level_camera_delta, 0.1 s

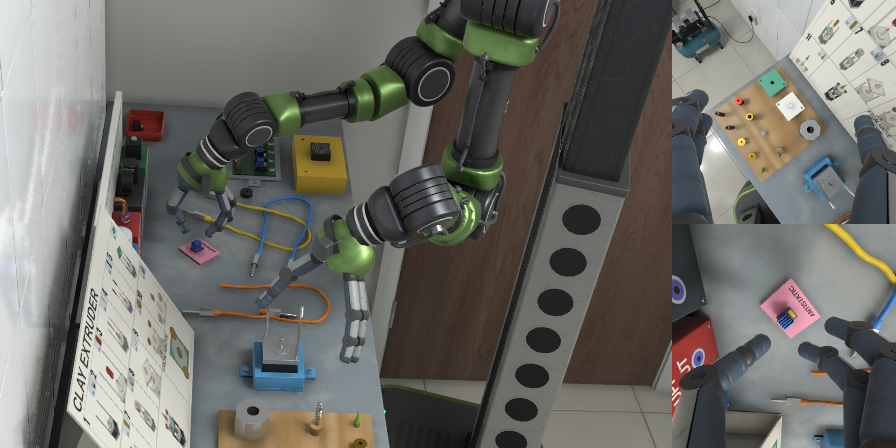R -108 1210 1556, -4 100 -1, 98 4 21, 36, tips 0 -21 145, 12 44 146, -12 20 147. L 79 996 1086, -34 83 -44, -79 0 61, 126, tips 0 75 145, 12 -74 147, -12 -74 147. Base. Camera 1281, 7 60 80, 99 -12 0

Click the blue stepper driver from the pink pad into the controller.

R500516496502485496500t500500500i500500500m500500500 L500500500 B500500500
